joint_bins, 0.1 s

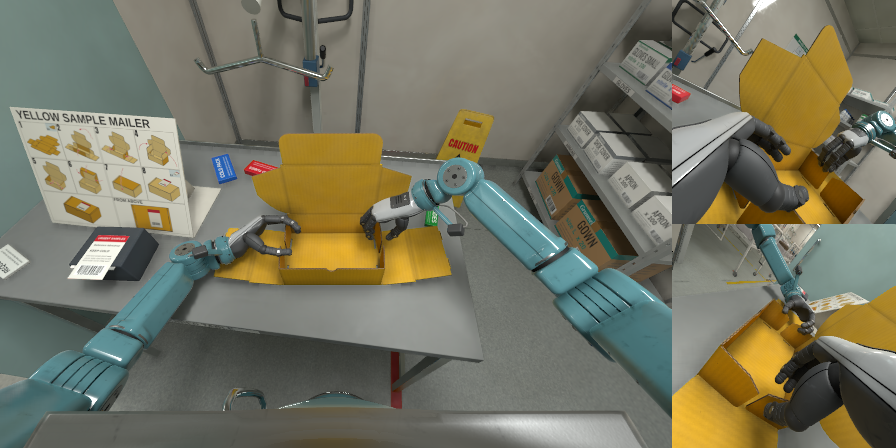R joints 43 28 -43 83 78 -71 -56, 482 -107 938, 4 9 -99, 10 99 10, 27, tips 15 25 124, 21 68 126, 3 66 125. L joints 20 23 -22 65 125 -58 -27, 464 105 944, -22 -97 -14, -96 24 -13, 46, tips 16 -16 124, 21 -77 126, 4 -78 126. Torso joints 403. Base. Head 0 52. Camera 113 0 1452, 62 0 -79, 0 -100 0

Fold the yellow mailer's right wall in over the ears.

120 137 136 137 131 133 144 152 128 126 128 128 131 128 128 132 128 128 128 128 128 128 128 128 131 128 128 128 128 128 128 128 128 128 128 128 128 128 128 128
